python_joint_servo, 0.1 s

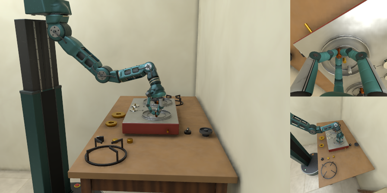R joints -18 40 65 -31 -79 -129, 621 121 108, 0 0 -100, -83 56 0, 9, tips 0 -12 151, 11 7 152, -11 6 152. Torso joints 760. Base. Camera 1165 -1065 527, -45 86 -24, 89 46 -1
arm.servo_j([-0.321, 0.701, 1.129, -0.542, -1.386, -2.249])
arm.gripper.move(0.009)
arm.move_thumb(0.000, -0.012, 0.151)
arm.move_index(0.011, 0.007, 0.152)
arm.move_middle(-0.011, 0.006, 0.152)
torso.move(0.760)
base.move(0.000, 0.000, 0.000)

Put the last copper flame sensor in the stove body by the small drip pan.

arm.servo_j([-0.321, 0.698, 1.111, -0.544, -1.368, -2.238])
arm.gripper.move(0.000)
arm.move_thumb(0.000, -0.004, 0.147)
arm.move_index(-0.003, 0.001, 0.144)
arm.move_middle(0.003, 0.000, 0.144)
